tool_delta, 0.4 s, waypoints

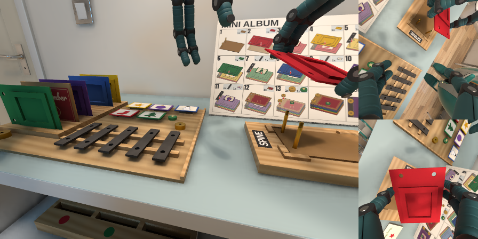R 191 10 250, -22 92 32, -25 -37 89, 95, tips 0 -57 145, 12 56 147, -12 56 147. L 39 -25 294, 27 91 -32, 28 -39 -88, 110, tips 0 64 145, 12 -63 147, -12 -62 147. Base. Head 30 21. Camera 1019, 0 36 93, 100 0 0

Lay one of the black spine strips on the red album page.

R463481519523483540485t500507501i500496501m500495501 L450497535524482539501t500500500i500500500m500500500 B500500500 E500500
